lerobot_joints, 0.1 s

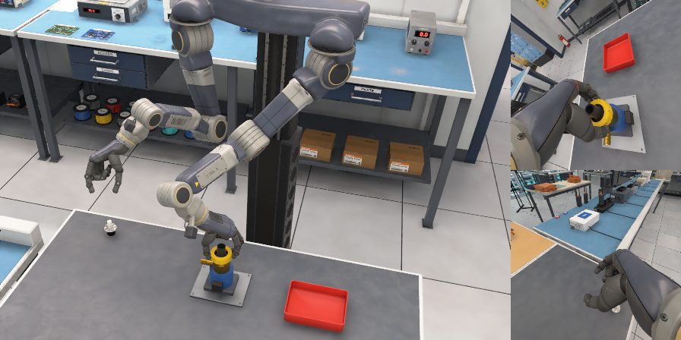R joints -61 12 69 116 -24 -71 63, 503 -267 244, 52 24 -82, 42 -91 0, 31, tips 15 15 124, 15 78 126, 6 44 74, -10 40 66, -22 39 60. L joints -41 52 42 42 -57 -114 135, 485 83 130, 0 0 -100, 57 -82 0, 50, tips 16 -13 124, 24 -78 125, 6 -77 125, -10 -43 56, -22 -42 51. Torso joints 797. Base. Camera 1399 536 1167, -75 -30 -60, -40 92 4
{"right_j1.pos": -60.8, "right_j2.pos": 11.8, "right_j3.pos": 68.7, "right_j4.pos": 115.6, "right_j5.pos": -24.1, "right_j6.pos": -71.4, "right_j7.pos": 62.6, "right_grip.pos": 32, "right_thumb_x.pos": 15.4, "right_thumb_y.pos": 15.0, "right_thumb_z.pos": 123.9, "right_index_x.pos": 15.2, "right_index_y.pos": 77.9, "right_index_z.pos": 125.7, "right_middle_x.pos": 6.0, "right_middle_y.pos": 43.5, "right_middle_z.pos": 74.5, "right_ring_x.pos": -9.9, "right_ring_y.pos": 40.3, "right_ring_z.pos": 66.3, "right_little_x.pos": -21.6, "right_little_y.pos": 39.2, "right_little_z.pos": 59.7, "left_j1.pos": -41.4, "left_j2.pos": 52.0, "left_j3.pos": 41.8, "left_j4.pos": 41.8, "left_j5.pos": -56.9, "left_j6.pos": -113.8, "left_j7.pos": 135.4, "left_grip.pos": 52, "left_thumb_x.pos": 16.4, "left_thumb_y.pos": -12.5, "left_thumb_z.pos": 124.3, "left_index_x.pos": 23.7, "left_index_y.pos": -77.6, "left_index_z.pos": 125.3, "left_middle_x.pos": 6.1, "left_middle_y.pos": -77.3, "left_middle_z.pos": 125.3, "left_ring_x.pos": -10.4, "left_ring_y.pos": -42.6, "left_ring_z.pos": 55.7, "left_little_x.pos": -22.0, "left_little_y.pos": -41.9, "left_little_z.pos": 50.8, "t1.pos": 796.8, "forward.pos": 0.0, "left.pos": 0.0, "turn_left.pos": 0.0}

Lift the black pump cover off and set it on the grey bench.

{"right_j1.pos": -60.8, "right_j2.pos": 11.9, "right_j3.pos": 68.6, "right_j4.pos": 115.5, "right_j5.pos": -24.1, "right_j6.pos": -71.4, "right_j7.pos": 62.5, "right_grip.pos": 24, "right_thumb_x.pos": 15.4, "right_thumb_y.pos": 20.0, "right_thumb_z.pos": 124.9, "right_index_x.pos": 15.2, "right_index_y.pos": 71.9, "right_index_z.pos": 125.7, "right_middle_x.pos": 6.0, "right_middle_y.pos": 43.3, "right_middle_z.pos": 74.7, "right_ring_x.pos": -10.7, "right_ring_y.pos": 40.3, "right_ring_z.pos": 66.3, "right_little_x.pos": -21.4, "right_little_y.pos": 38.7, "right_little_z.pos": 59.2, "left_j1.pos": -41.5, "left_j2.pos": 52.1, "left_j3.pos": 41.6, "left_j4.pos": 42.5, "left_j5.pos": -57.0, "left_j6.pos": -114.3, "left_j7.pos": 134.9, "left_grip.pos": 37, "left_thumb_x.pos": 16.4, "left_thumb_y.pos": -30.8, "left_thumb_z.pos": 121.6, "left_index_x.pos": 22.4, "left_index_y.pos": -67.5, "left_index_z.pos": 123.8, "left_middle_x.pos": 6.0, "left_middle_y.pos": -67.3, "left_middle_z.pos": 123.4, "left_ring_x.pos": -10.7, "left_ring_y.pos": -42.8, "left_ring_z.pos": 55.4, "left_little_x.pos": -21.3, "left_little_y.pos": -41.0, "left_little_z.pos": 51.4, "t1.pos": 796.9, "forward.pos": 0.0, "left.pos": 0.0, "turn_left.pos": 0.0}
